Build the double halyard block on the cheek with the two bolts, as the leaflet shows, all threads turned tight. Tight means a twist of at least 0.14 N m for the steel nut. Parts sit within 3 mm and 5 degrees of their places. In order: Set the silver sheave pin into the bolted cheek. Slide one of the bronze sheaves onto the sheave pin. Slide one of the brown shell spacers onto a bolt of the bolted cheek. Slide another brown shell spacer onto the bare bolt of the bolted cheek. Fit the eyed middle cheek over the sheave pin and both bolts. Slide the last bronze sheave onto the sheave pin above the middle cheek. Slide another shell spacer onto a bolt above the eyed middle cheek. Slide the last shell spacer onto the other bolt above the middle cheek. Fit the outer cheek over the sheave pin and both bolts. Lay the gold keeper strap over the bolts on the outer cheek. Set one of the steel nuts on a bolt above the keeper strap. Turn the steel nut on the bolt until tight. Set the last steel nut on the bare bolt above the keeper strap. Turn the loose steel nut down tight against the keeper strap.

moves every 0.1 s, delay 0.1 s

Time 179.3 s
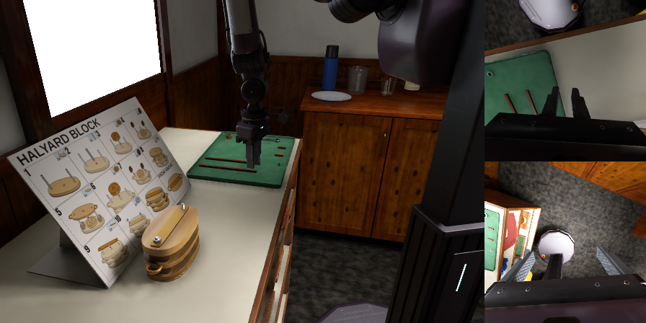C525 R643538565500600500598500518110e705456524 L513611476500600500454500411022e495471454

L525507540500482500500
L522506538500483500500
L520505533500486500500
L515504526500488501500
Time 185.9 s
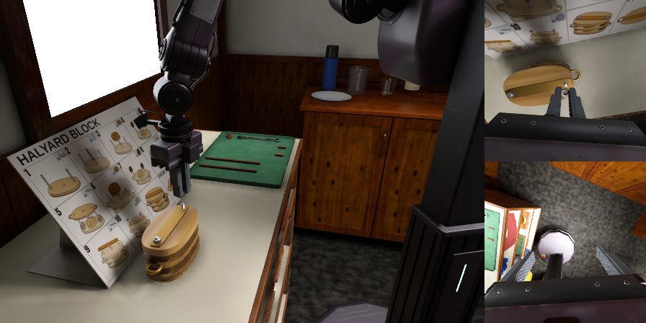C525 R643538565500600500598500518110e704456525 L469600415500600500552500586012e503463430

hold
hold
L502505500
L503510500
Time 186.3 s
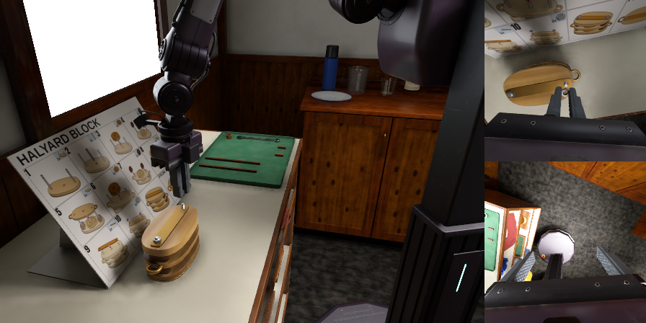C525 R643538565500600500598500518110e705456524 L469600414500600500551500586012e502464430

L502511500
L501509499
L501505499
L502501499
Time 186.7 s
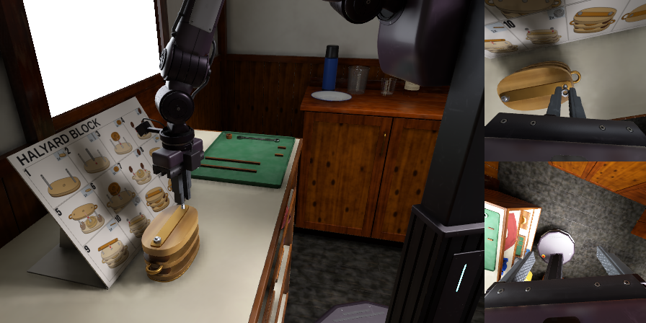C525 R643538565500600500598500518110e704456525 L469605415500600500552500586012e501467430

hold
hold
L501501499
L501503499
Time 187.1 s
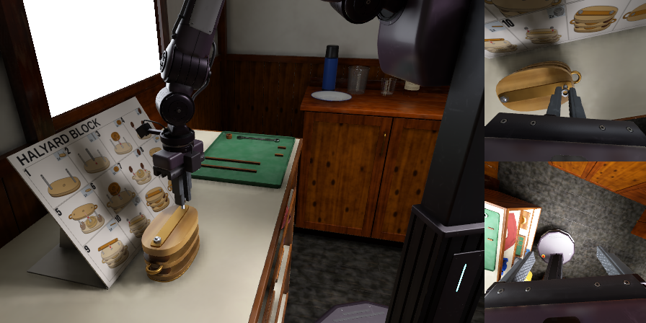C525 R643538565500600500598500518110e705456524 L469605415500600500552500586012e500467430

L501504499
L501503499
L501503499
L501503499
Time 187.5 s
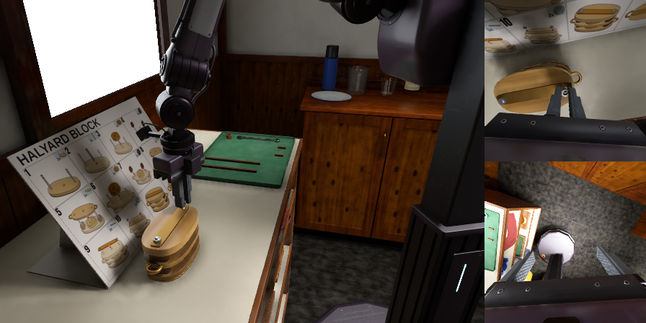C525 R643538565500600500598500518110e704456524 L469607415500600500552500586012e500469430

L501502499
hold
hold
L501499498500524500500
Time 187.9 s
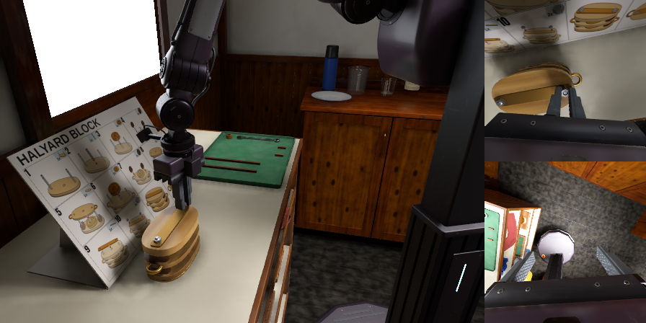C525 R643538565500600500598500518110e705456524 L469608415500600500552500586012e499469430

L501499498500548500500
L501499498500556500500
L501499498500557500500
L501499498500557501500
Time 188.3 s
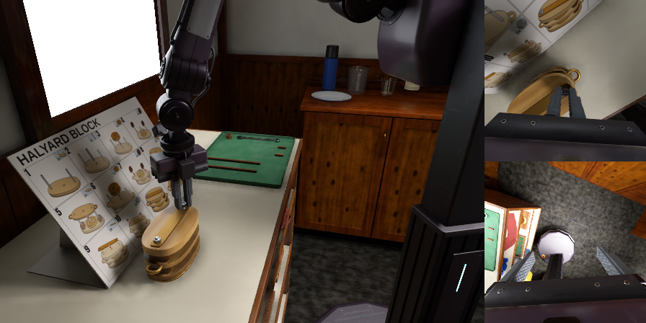C525 R643538565500600500598500518110e705456524 L469608415500600500590500544012e498470434

L501499499500557501500
L501499499500557501500
L501500499500557500500
L501500499500557500500
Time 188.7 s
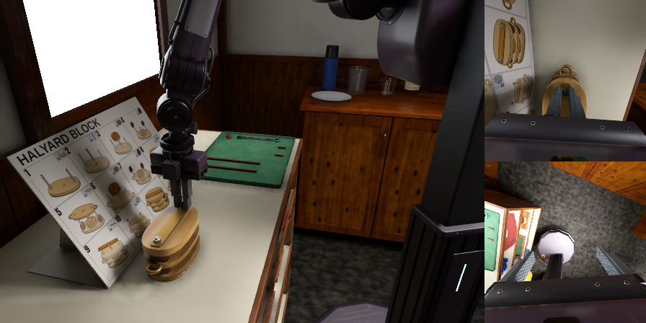C525 R643538565500600500598500518110e705456524 L469608415500600500591500459012e495471440

L501500499500557501500
L501500499500557501500
L502500499500556500500
L502500499500557500500
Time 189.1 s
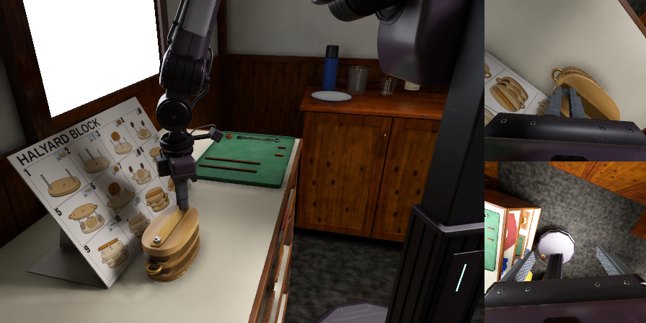C525 R643538565500600500598500518110e705456524 L469608415500600500517500401012e494474447

L502500499500557500500
L502500499500556500500
L502500498500557500500
L502500498500557500500
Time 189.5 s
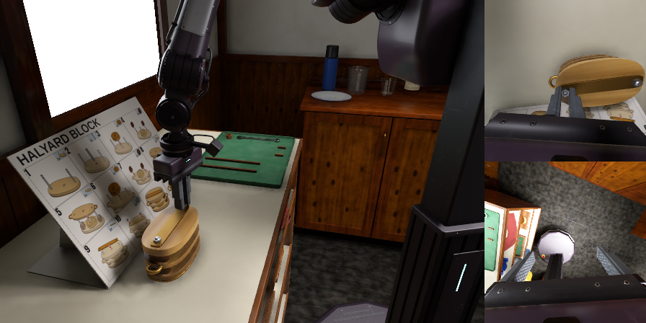C525 R643538565500600500598500518110e705456524 L469608415500600500436500423012e492476451

L502500498500557500500
L502500498500557500500
L502500498500557500500
L502500498500557501500e498508512
